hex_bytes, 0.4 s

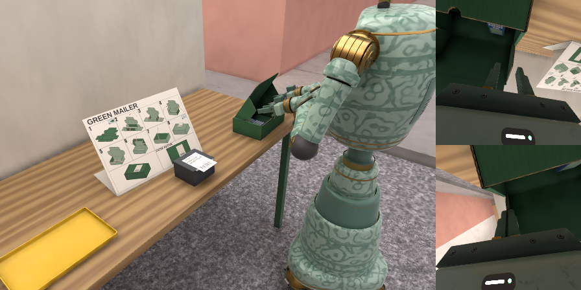R 278 638 1477, -74 36 57, -62 -1 -79, 2. L 188 610 1281, -73 39 57, -62 -2 -78, 34. Base. Camera 764, -1 53 85, 100 2 0

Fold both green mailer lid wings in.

800800800800800800FFF50CA2B7499C59B6D20A15800800800
